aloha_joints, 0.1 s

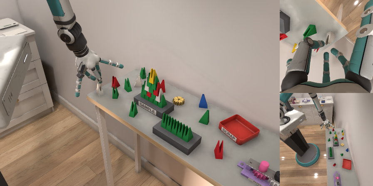R joints -62 50 114 -91 12 43, 347 434 86, 31 15 -94, -32 95 5, 29, tips 0 -23 146, 112 -37 130, 13 18 146, -13 18 146, -112 -37 130. Torso joints 856. Base. Camera 352 -503 652, 16 80 -58, 98 -20 -2
[-1.082, 0.870, 1.986, -1.586, 0.203, 0.754, 0.18, 0.000, -0.023, 0.146, 0.112, -0.037, 0.130, 0.013, 0.018, 0.146, -0.013, 0.018, 0.146, -0.112, -0.037, 0.130, 0.856, 0.000, 0.000, 0.000]

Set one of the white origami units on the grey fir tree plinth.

[-1.082, 0.886, 1.978, -1.620, 0.203, 0.789, 0.18, 0.000, -0.023, 0.147, 0.112, -0.037, 0.130, 0.013, 0.018, 0.146, -0.013, 0.018, 0.146, -0.112, -0.037, 0.130, 0.856, 0.000, 0.000, 0.000]
